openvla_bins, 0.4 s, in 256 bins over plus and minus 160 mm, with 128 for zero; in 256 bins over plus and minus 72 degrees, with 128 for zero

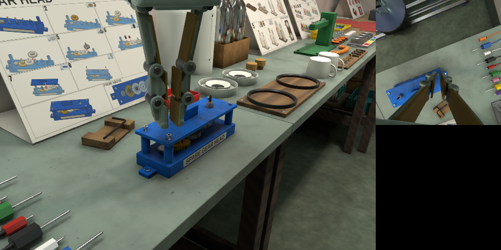R -30 -23 548, -4 90 42, -91 15 -39, 14. Base. Camera 331, 4 -91 -42

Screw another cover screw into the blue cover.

127 140 133 130 93 112 21 128 128 128
